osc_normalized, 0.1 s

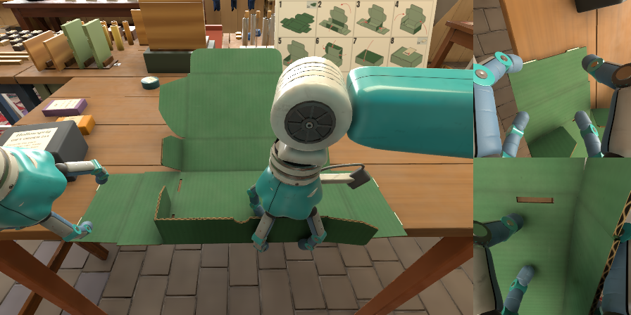R 356 -68 14, 1 0 -100, -74 67 0, 72, tips 0 -45 122, 41 0 123, 0 40 123, -38 0 122. L 361 236 77, 50 10 -86, 66 60 46, 81, tips 0 47 123, 46 0 123, 0 -47 123, -46 0 123. Base. Head 0 42. Camera 158 0 335, 75 0 -67, 0 -100 0

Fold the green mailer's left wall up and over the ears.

[0.000, 0.000, 0.000, 0.000, 0.000, 0.000, -0.12, 0.000, 0.000, 0.000, 0.000, 0.000, 0.000, 0.000, 0.000, 0.000, 0.000, 0.000, 0.000, 0.000, 0.000, 0.000, 0.000, 0.000, 0.000, -0.28, 0.000, 0.000, 0.000, 0.000, 0.000, 0.000, 0.000, 0.000, 0.000, 0.000, 0.000, 0.000, 0.000, 0.000, 0.000, 0.000, 0.000]
